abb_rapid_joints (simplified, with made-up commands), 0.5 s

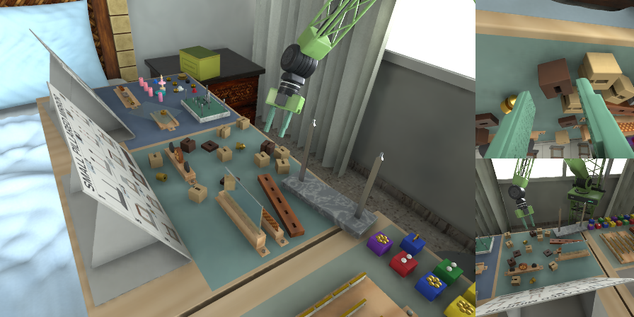R joints 16 45 104 53 40 -126, 877 -109 54, 21 47 -86, -91 41 0, 43. Torso joints 573. Base. Camera 882 770 585, 10 -80 -59, -99 -15 4
MoveAbsJ [16.2,44.7,104.1,53.3,39.5,-126.4], v10, fine, tool0;
g_MoveTo 43.2;
Set_torso [572.8];
Set_base [0.0,0.0,0.0];

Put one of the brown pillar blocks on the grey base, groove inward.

MoveAbsJ [15.3,46.2,104.0,55.1,38.4,-127.7], v50, fine, tool0;
Set_base [-0.1,0.1,0.0];
